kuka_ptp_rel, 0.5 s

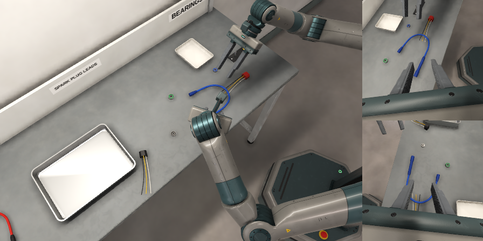R joints 61 20 -42 94 -110 88 -12, 699 -9 1011, 22 58 -78, 93 -37 -2, 47. L joints 56 38 -29 97 -92 96 -39, 655 199 1025, 12 -61 -78, -99 -12 -5, 47. Torso joints 696. Base. Camera 523 679 1897, 23 -41 -89, -89 -46 -1

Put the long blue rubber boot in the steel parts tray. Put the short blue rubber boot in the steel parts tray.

R: PTP_REL {A1 2.29, A2 -9.26, A3 -5.47, A4 -18.89, A5 -9.88, A6 -4.81, A7 0.77}
L: PTP_REL {A1 2.47, A2 -6.51, A3 -8.51, A4 -13.79, A5 -4.46, A6 2.42, A7 -18.53}
